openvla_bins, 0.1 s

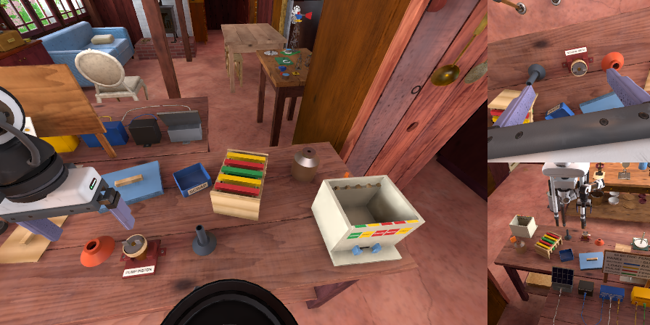R -264 112 335, 0 71 70, -99 12 -12, 110. Base. Camera 600, 0 -71 -70

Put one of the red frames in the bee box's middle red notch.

128 128 128 128 128 128 255 131 135 126
